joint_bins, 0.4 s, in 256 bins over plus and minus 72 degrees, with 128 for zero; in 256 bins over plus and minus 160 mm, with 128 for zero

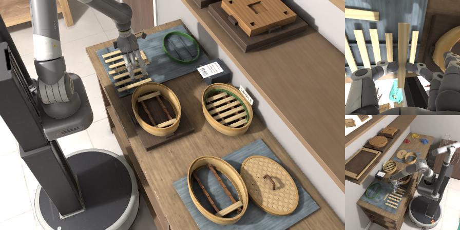R joints -78 29 -47 122 3 52 93, 419 221 925, 1 -17 -98, 5 -98 17, 15, tips 0 -21 157, 30 108 169, 0 17 160, -30 115 165. Torso joints 752. Base. Camera 148 -1014 2134, 23 57 -79, 93 -37 0

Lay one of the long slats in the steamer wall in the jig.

141 116 118 141 120 119 113 1 128 128 128 128 128 128 128 128 128 128 128 128 128 128 128 128
